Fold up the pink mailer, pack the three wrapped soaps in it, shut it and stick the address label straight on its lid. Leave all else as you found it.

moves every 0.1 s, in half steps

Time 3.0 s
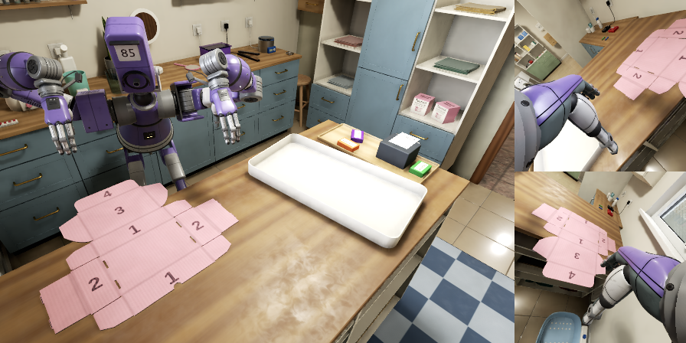C536 R356626456500600500543500410096t515488623i521606624m504606625r487607622e278598505 L474623469500600500457500590096t515512623i521394624m504394625r487393622e496615546

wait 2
B500499501
B500498502
B501497504
B501496505
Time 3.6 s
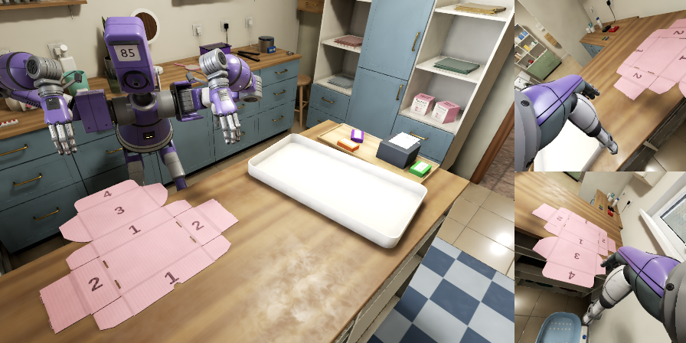C536 R357626455500600500543500410096t515488623i521606624m504606625r487607622e278598504 L474623469500600500457500590096t515512623i521394624m504394625r487393622e495615546

B501495506
B501495507
B501494508
B501493509
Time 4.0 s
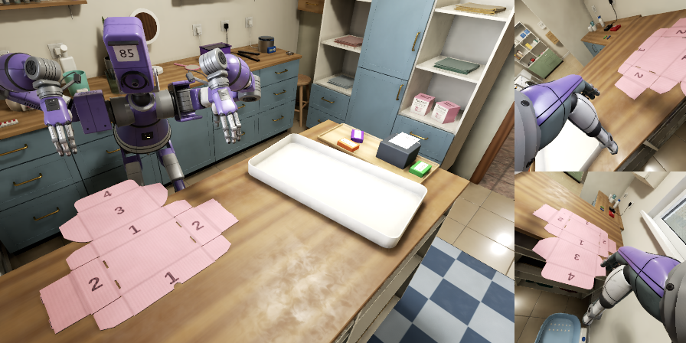C536 R357626453500600500545500411096t515488623i521606624m504606625r487607622e278598501 L475623470500600500455500589096t515512623i521394624m504394625r487393622e494615547

B502492509
B502492510
B502492511
B502491512
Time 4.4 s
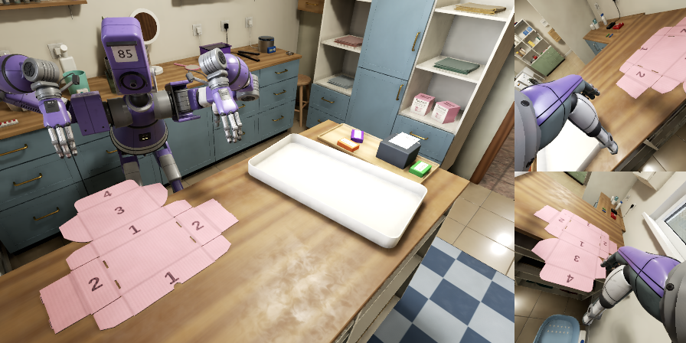C536 R358626451500600500548500412096t515488623i521606624m504606625r487607622e277598495 L475623471500600500452500588096t515512623i521394624m504394625r487393622e492615549

B502490512
B502490513
B502490513
B502489513
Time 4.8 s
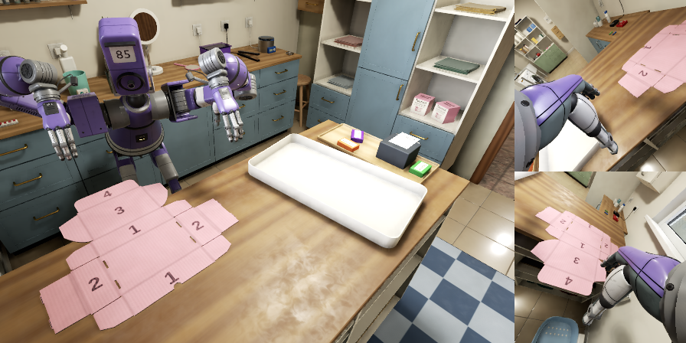C536 R359626448500600500551500414096t515488623i521606624m504606625r487607622e277598489 L475623472500600500449500586096t515512623i521394624m504394625r487393622e489615551

B502489513
B502489513
B502490513
B503490513
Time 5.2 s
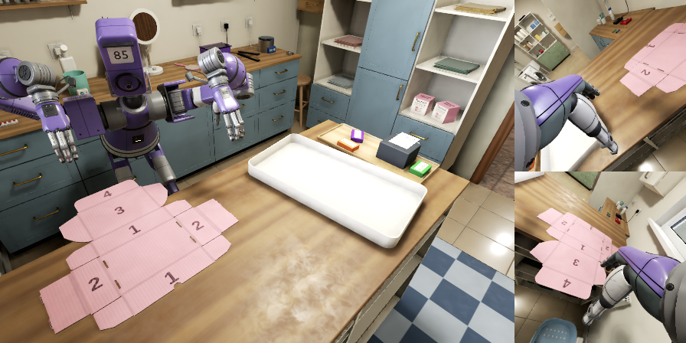C536 R361626445500600500555500416096t515488623i521606624m504606625r487607622e276598483 L476623474500600500445500584096t515512623i521394624m504394625r487393622e486615553

B503490513
B502490513
B502490512
B502491511
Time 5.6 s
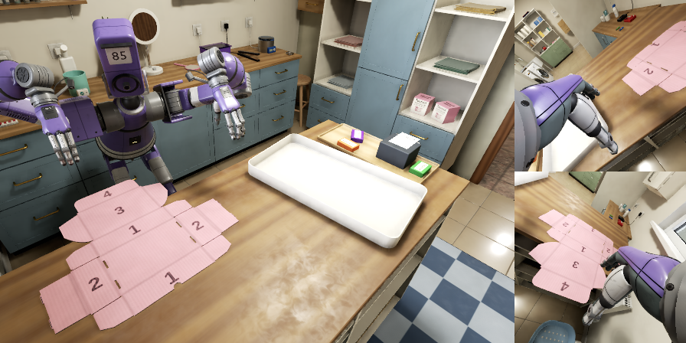C536 R362626442500600500558500418096t515488623i521606624m504606625r487607622e277598476 L476623475500600500442500582096t515512623i521394624m504394625r487393622e484615554

B501492510
B501492510
B502493509
B502494508
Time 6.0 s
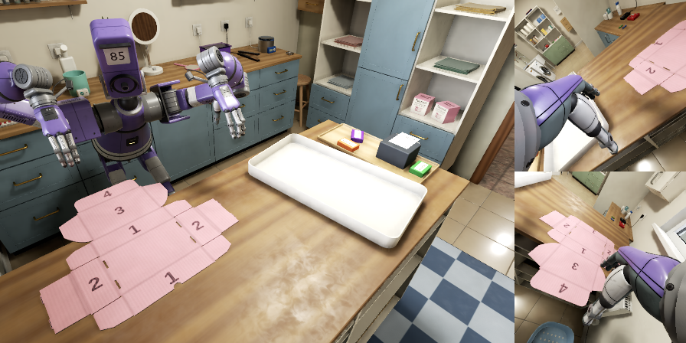C536 R363626439500600500560500420096t515488623i521606624m504606625r487607622e277598472 L476623476500600500440500580096t515512623i521394624m504394625r487393622e482615556

B501495507
B501495506
B501496505
B500497504
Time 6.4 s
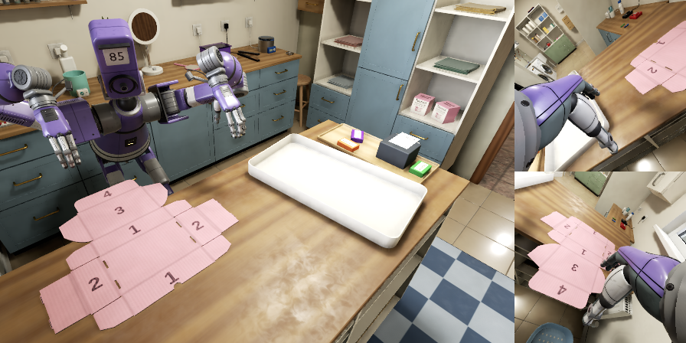C536 R364626438500600500562500421096t515488623i521606624m504606625r487607622e277598469 L476623477500600500438500579096t515512623i521394624m504394625r487393622e480615556

hold
B500499501
hold
hold
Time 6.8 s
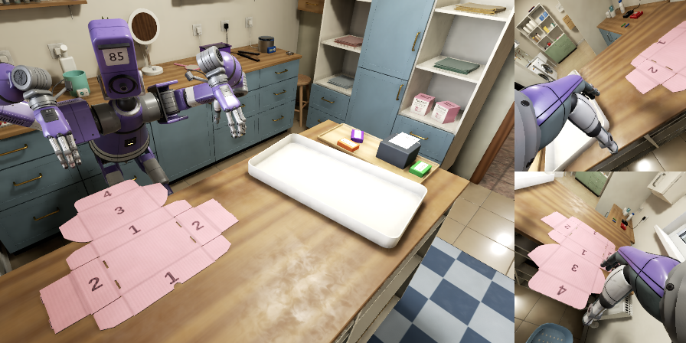C536 R364626438500600500562500422096t515488623i521606624m504606625r487607622e277598468 L476623477500600500438500578096t515512623i521394624m504394625r487393622e480615557

hold
hold
hold
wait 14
R500496500 L500496500
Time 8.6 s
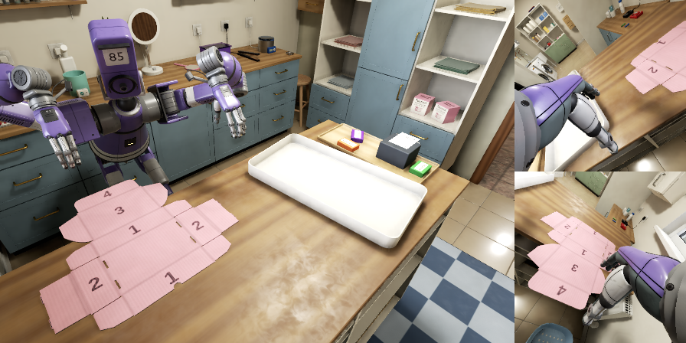C536 R364626438500600500562500422096t515488623i521606624m504606625r487607622e277598468 L476623477500600500438500578096t515512623i521394624m504394625r487393622e480615557

R500484502e497484504 L498484502e501504486
R498470502e496466507 L498468502e500500478
R498456502498500500500e496454509 L500456502e497490475
R500448502e500450510 L500448502e493482474
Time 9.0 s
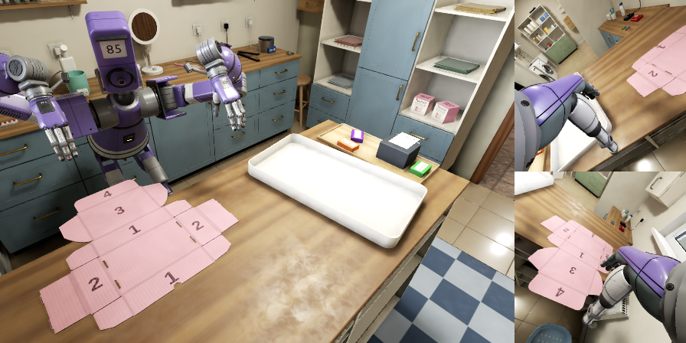C536 R364618438500600499562499422096t515488623i521606624m504606625r487607622e277592469 L476615477500600500438500578096t515512623i521394624m504394625r487393622e480614553

R500456500e500452508 L500454500e493478482
R500460500e499454506 L500460500500500498500e493476486
R500462500e499454506 L500462500e494476489
R500462500e499456506 L500464498e494476491
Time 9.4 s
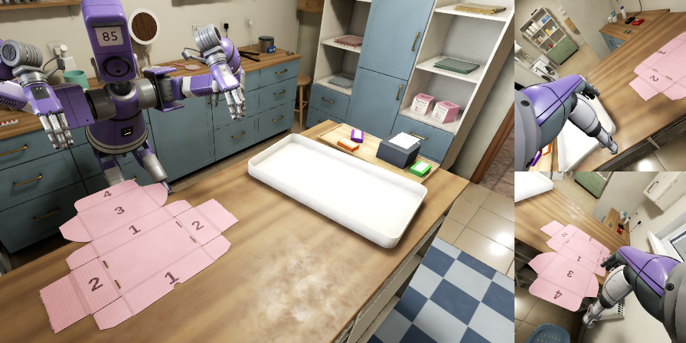C536 R364609438500600499562499422096t515488623i521606624m504606625r487607622e277581471 L476605477501600500438501578096t515512623i521394624m504394625r487393622e478609549

R500462498e499456504 L500462498e494474491
R500460498e499456504 L500460498e492474488
R502462498e501456504 L500462498e493478484
R502468498e502458502 L502470498e493484484
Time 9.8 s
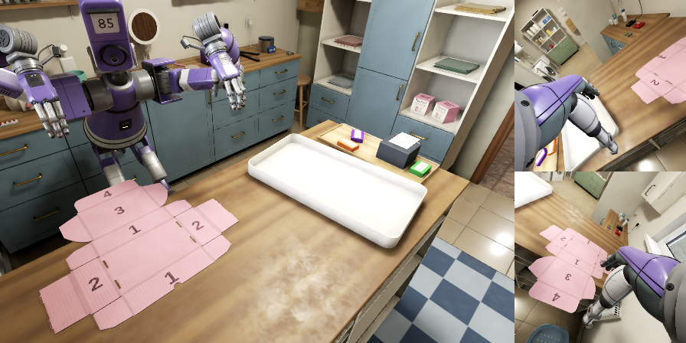C536 R364600438500600499562499422096t515488623i521606624m504606625r487607622e277572472 L476597477501600500438501578096t515512623i521394624m504394625r487393622e476603546

R500480498502500500500e498468500 L502482498e496490489
R500494498 L500496498500500502500
hold
L500500500
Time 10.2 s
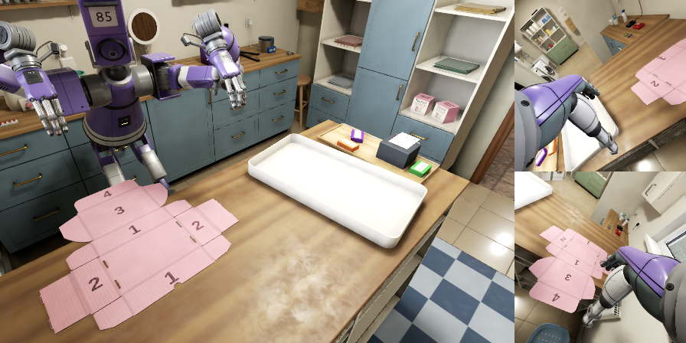C536 R364599437500600500562500422096t515488623i521606624m504606625r487607622e277567472 L476596477500600500438500578096t515512623i521394624m504394625r487393622e476603545

hold
hold
hold
R496498497
R488494489498502498500
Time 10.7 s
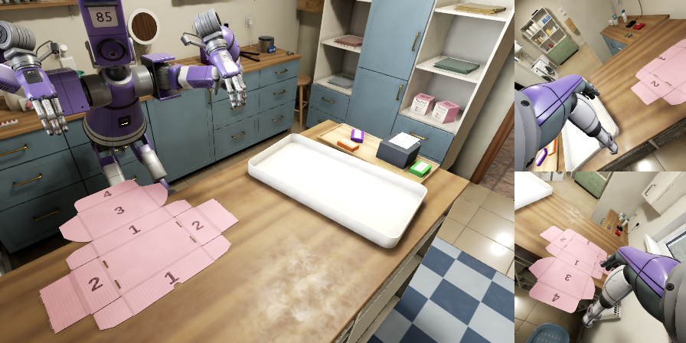C536 R364599437500600500562500422096t515488623i521606624m504606625r487607622e277568472 L476596477500600500438500578096t515512623i521394624m504394625r487393622e476603545

R476492477497504493500e481520502
R466490469498506489500e473528505
R457490463498506489500e471536502
R450492455498506489500e467548500
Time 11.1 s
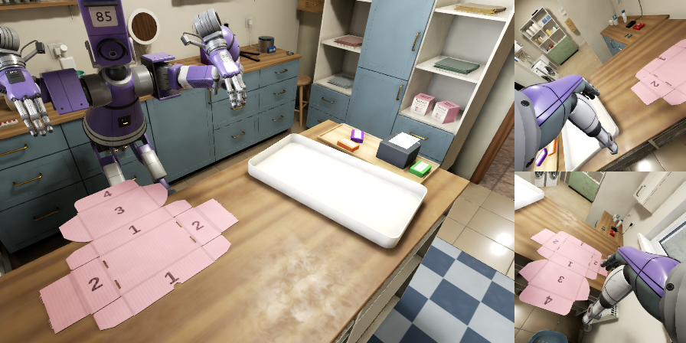C536 R358597431507600499559495419096t515488623i521606624m504606625r487607622e271574472 L476596477500600499438500578096t515512623i521394624m504394625r487393622e476602545

R445498450500506488500e468556496
R443506448501506486500e469564494
R450512447501504486500e476568487
R456522446500500488500e484572480
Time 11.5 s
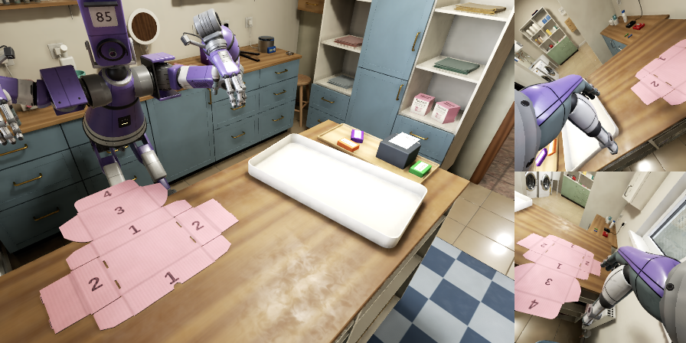C536 R346598420517599499555489417096t515488623i521606624m504606625r487607622e265588470 L476596477500600500438500578096t515512623i521394624m504394625r487393622e476603545

R468530447500496490500e493574472
R484534450500492492500e505572464
R499536453501488496500e517564458
R515538456498486498500e524556454
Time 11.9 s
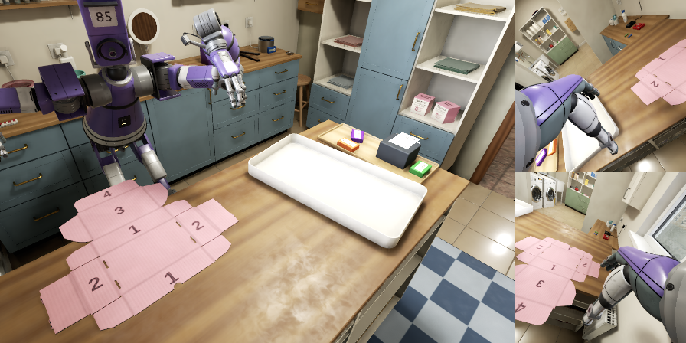C536 R342605409524597501559486421096t515488623i521606624m504606625r487607622e265603463 L476596477500600500438500578096t515512623i521394624m504394625r487393622e476603545

R530534461496484499500e534548454
R541526468495480503500e542540451
R548522473494480507500
R553514478492480509500e551522451
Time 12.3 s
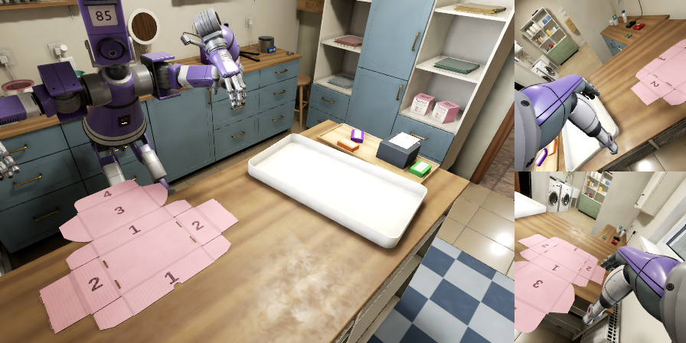C536 R351611401522598501570485430096t515488623i521606624m504606625r487607622e275613452 L476596477500600499438500578096t515512623i521394624m504394625r487393622e476602545

R552508484490482510500e537494467
R549500488490484510500e534486472
R543498490490486508500e531486476
R534498493490488508500e528492481
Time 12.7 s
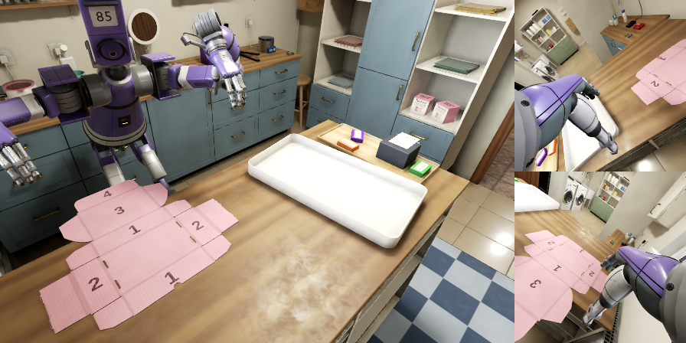C536 R361612398515599497579486441096t515488623i521606624m504606625r487607622e283611445 L476596477500600500438500578096t515512623i521394624m504394625r487393622e476603545

R526496495493492507500e521494486
R517496497495494503500
R508498500498498502500
hold
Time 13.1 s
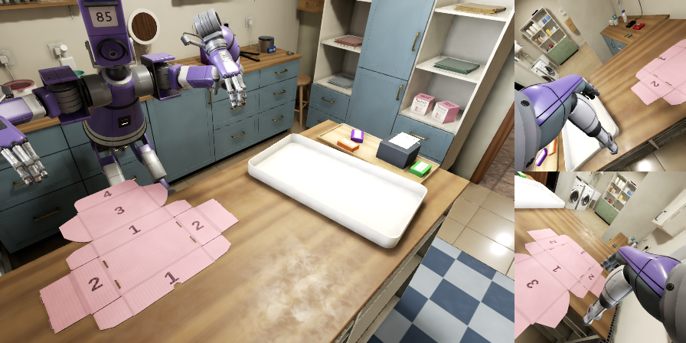C536 R365611397512599493582487445096t515488623i521606624m504606625r487607622e287610443 L476596477500600500438500578096t515512623i521394624m504394625r487393622e476602545

hold
hold
R499532484498496498500 L485520464498504498500e499496496
R500566467498494498500 L470540429496508497500e495490493
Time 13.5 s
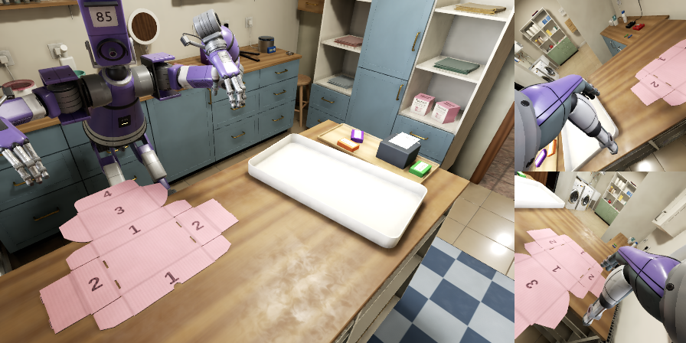C536 R365614396512599493583486446096t515488623i521606624m504606625r487607622e286611443 L475597474500600499439501579096t515512623i521394624m504394625r487393622e476602544

R498582461498494498500 L463550413495510497500e493490484
R499580465498492498500 L464550415495508497500e489502471
R500578469498492498500 L464550417493508496500
R500582471498494498500 L464550415493510496500
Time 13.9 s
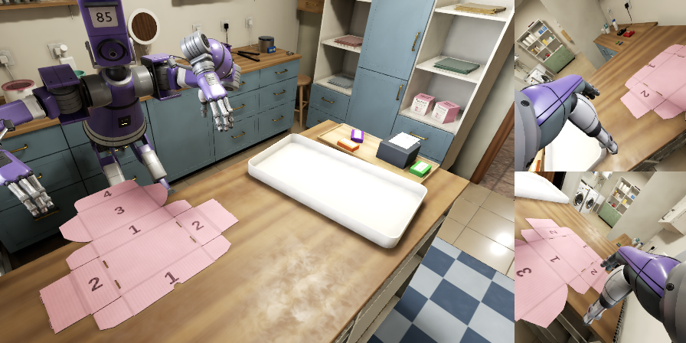C536 R365631389514599493586484451096t515488623i521606624m504606625r487607622e284616445 L467608456503600496444505583096t515512623i521394624m504394625r487393622e473602538

R499584473496494497500 L464548415493510496500
R500578480496494497500 L464550417493510496500
R500550488 L464554417493510496500
L467558420495508497500
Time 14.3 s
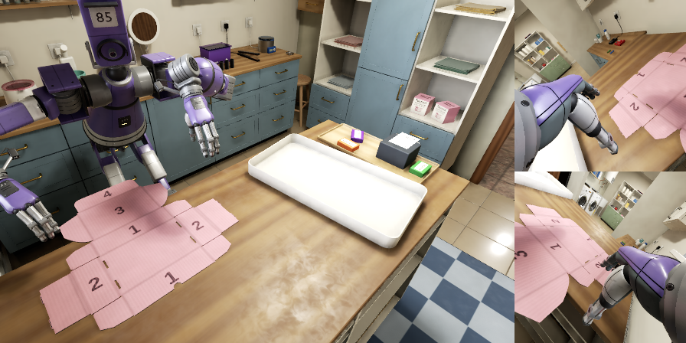C536 R365647384516598492587482454096t515488623i521606624m504606625r487607622e282619446 L459619437505599491451510587096t515512623i521394624m504394625r487393622e467608527

L468562424493508496500e472526458
L469568431493510494500e474528466
L471572433493510496500
L473572433493510496500
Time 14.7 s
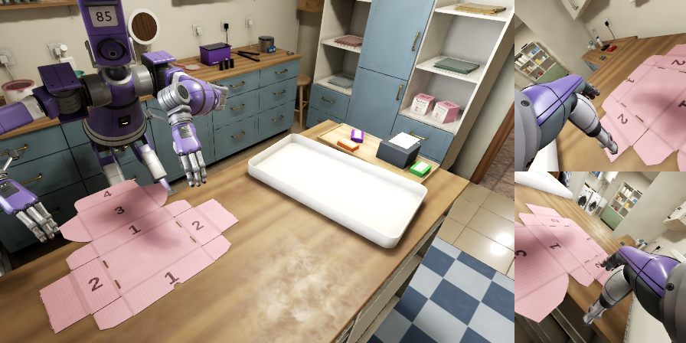C536 R365647384516598491587482454096t515488623i521606624m504606625r487607622e282619446 L453633421506599486457515589096t515512623i521394624m504394625r487393622e461614518

L473576431493510496500
L474570438493508496500
L483544462
L495514487
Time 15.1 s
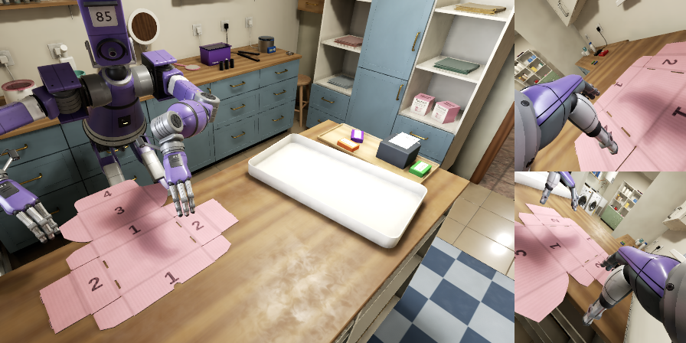C536 R365647384516598491587482454096t515488623i521606624m504606625r487607622e282619446 L447647409508598482463519591096t515512623i521394624m504394625r487393622e454621511

hold
hold
hold
Lt517491502i501493497m500497500
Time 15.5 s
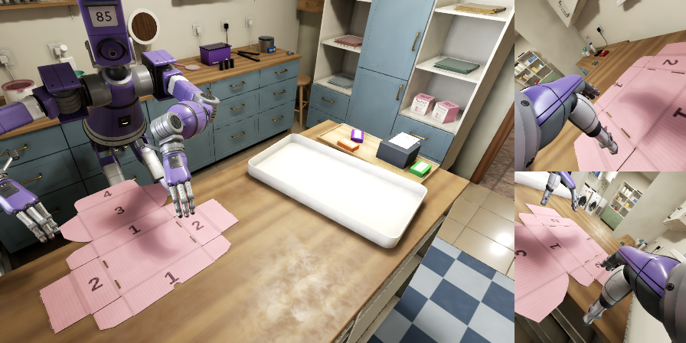C536 R365647384516598491587482454096t515488623i521606624m504606625r487607622e282619446 L447647409508598482463520591096t515512623i521394624m504394625r487393622e454621511

Lt548461497i502480490m500484497r499493498
Lt559431479i504471482m500471491r498479491
Lt538412459i505469476m500462482r496474486
Lt500420455m500470481r496473481
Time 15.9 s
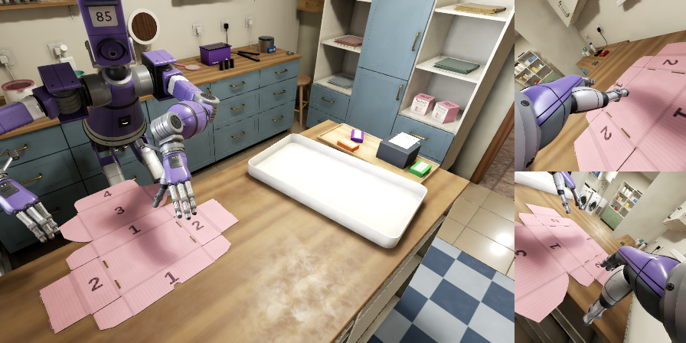C536 R365647384516598491587482454096t515488623i521606624m504606625r487607622e282619446 L447647409508598482463520591059t579434597i526363605m504358613r485370611e454621511

Lt482449468r497483486
Lt480475485i501497496r499494495
Lt490494499i501500500m501508507r500502502
Lt494506510i502509508m501549523r501525516
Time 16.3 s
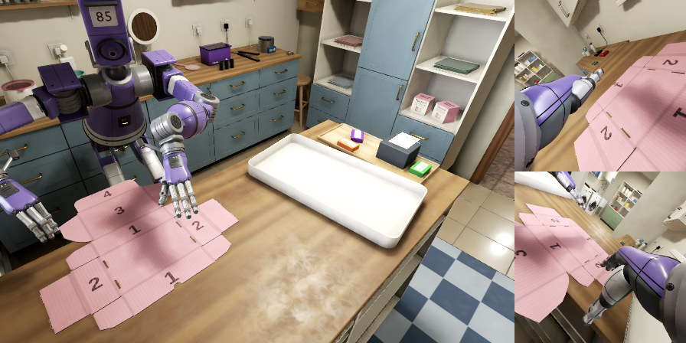C536 R365647384516598491587482454096t515488623i521606624m504606625r487607622e282619446 L447647409508598482463520591025t559398575i527361603m504354609r483361604e454621511

Lt489515517i502517514m501597504r505578512
Lt480520517i502520514m501599456r507599472
Lt478516510i501516509m501560439r506572441
Lt485510504i501509504
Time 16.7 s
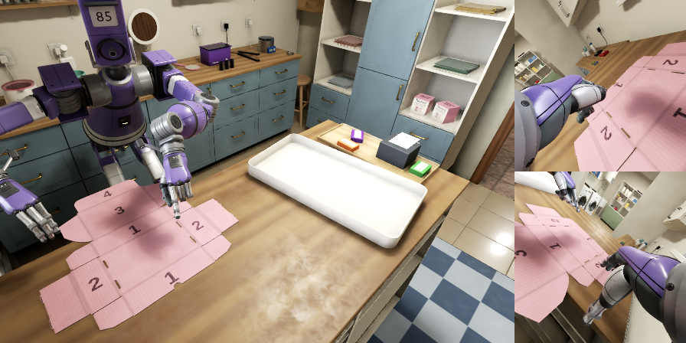C536 R365647384516598491587482454096t515488623i521606624m504606625r487607622e282619446 L447647409508598482463520591000t536418594i529387621m506460572r490463572e454621511

Lt493504501m500500485
Lt499503500i500500499m500500495r500499494
Lt500502500i500500499r500500498
Rt517509502i501507497m500503500r500501500 Li500500499
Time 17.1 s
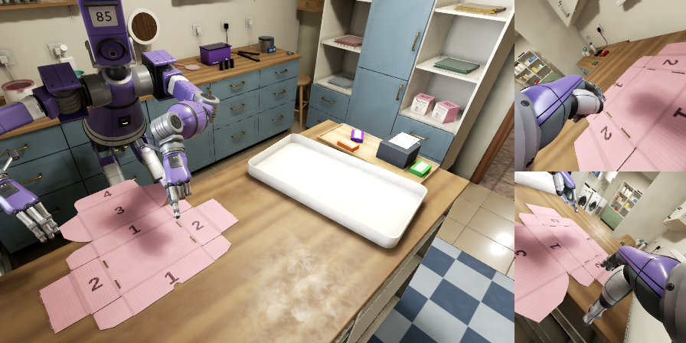C536 R365647384516598491587482454096t515488623i521606624m504606625r487607622e282619446 L447647409508598482463520591000t533421594i528393624m506460564r490462559e454621511

Rt548539497i502520490m500516497r499508497 Lt500501500i500497498
Rt559569479i504529482m500529491r498521491 Li501496498
Rt538588459i505531476m500538482r497526486
Rt500580455m500530481r496527482
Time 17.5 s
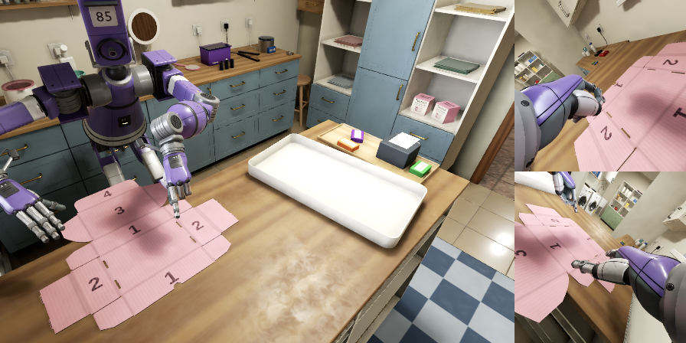C536 R365647384516598491587482454059t579566597i526637605m504643613r485630611e282619446 L447647409508598482463520591000t533422594i529394624m506460564r490462559e454621511

Rt482551468r497517486
Rt481525484i501503496m501504496r498506495 Li500496498
Rt490506499i501500500m501492507r500498502
Rt494494510i502491508m500450523r501471517
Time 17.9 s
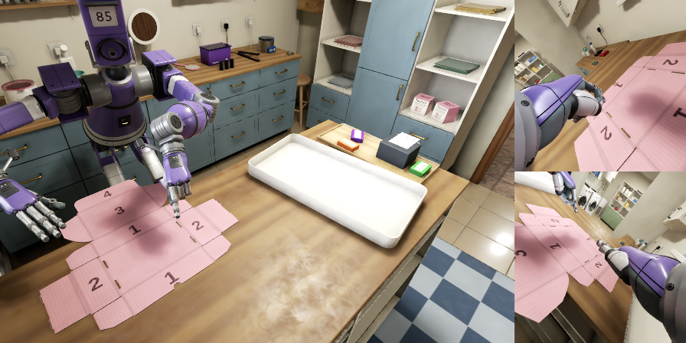C536 R365647384516598491587482454025t559602575i527639603m505646610r483639605e282619446 L447647409508598482463520591000t533422594i528394624m506460564r490462559e454621511

Rt489485517i502483514m500403503r505421510
Rt480480517i502480514m501402455r507401470
Rt478484510i501484509m502441438r505431442
Rt484490505i501491504r503475448
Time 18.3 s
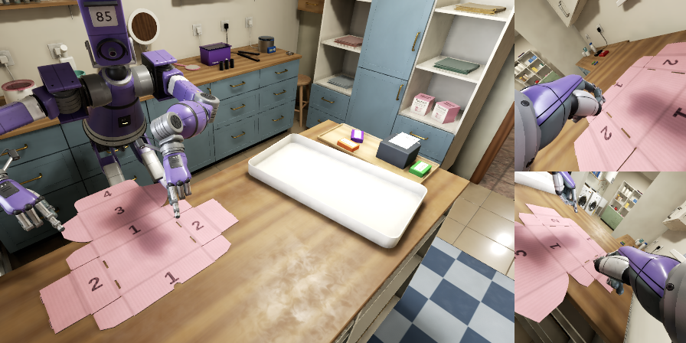C536 R365647384516598491587482454000t536582594i529613621m506540572r490537574e282619446 L447647409508598482463520591000t533422594i528394624m506460564r490462559e454621511

Rt493495501
Rt499497500i500500499m500500496
R500508500t500498500i500499500r500501496 L500506500
R500542500i500500499 L502542498
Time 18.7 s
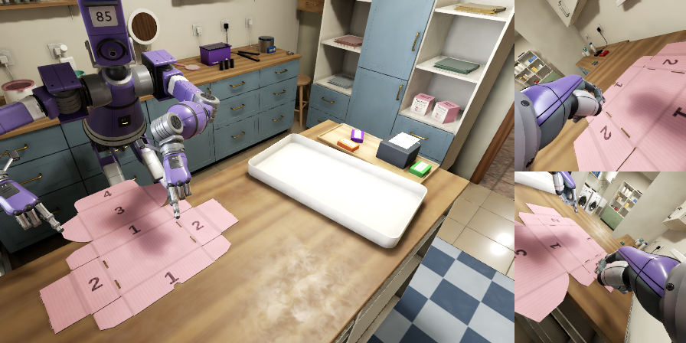C536 R365648384516598491587482454000t533578594i528606624m506540564r490538560e282619446 L447648409508598481463520591000t533422594i528394624m506460564r490462559e454621511

R502580498t500499500i500503498 L504580499e502538509
R505600497 L504600499e500546510
R505596497i501504498 L504596499e496546507
R502570500i501504498 L502572500
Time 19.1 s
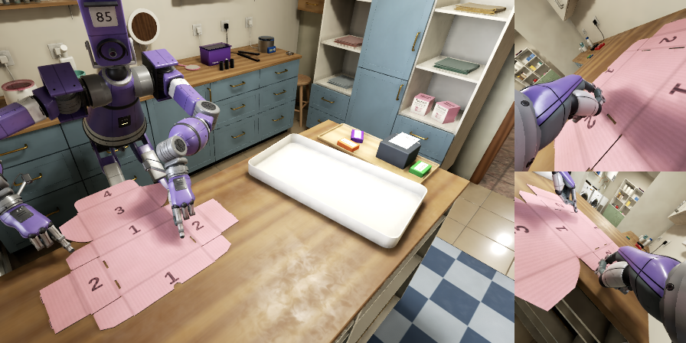C536 R366668384516598492587482454000t533578594i528606624m506540564r490538559e282623447 L448669408508598482463520591000t533422594i528394624m506460564r490462559e453630513

R500542500 L500542500
R500524500 L500522500
R500522500 L500522500
R500526500i500503498 L502528500i501497498
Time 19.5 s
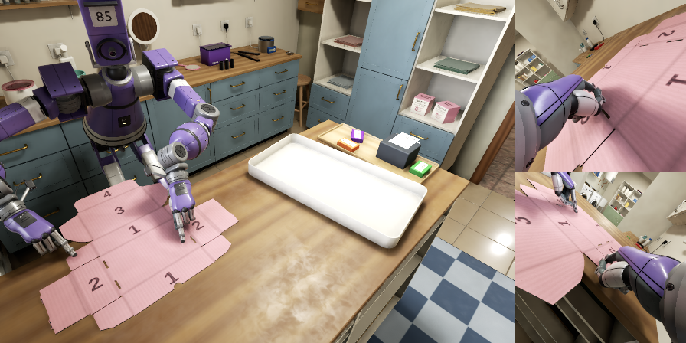C536 R366671384518598490587480454000t533578594i529608623m506540564r490538559e282624447 L448672409508598479463522590000t533422594i528391623m506460564r490462559e453634514

R500528500i500503498 L502530498i502498497
R502528500i500502497 L502528498i502498497
Ri501501497
R502522498505498507500i501497498 Li502504499
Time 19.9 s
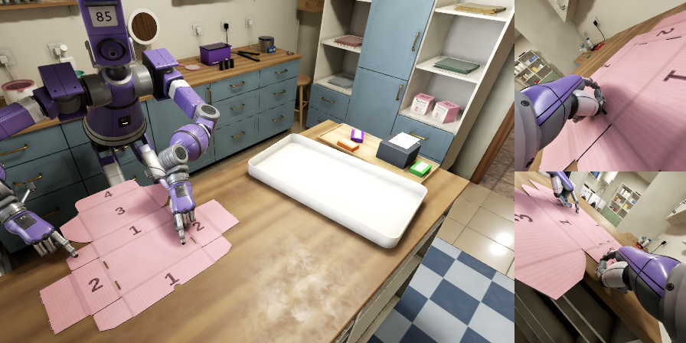C536 R365673384519598490586478454000t533578594i528614619m506540564r490538559e281624448 L448673409508597478463523590000t533422594i528384618m506460564r490462559e453635514

R502518498i501498498 Li502504500
Li502505501
R507514497i501496501 L501514504i501506502
R527512479e535510478 L505512534i501507503
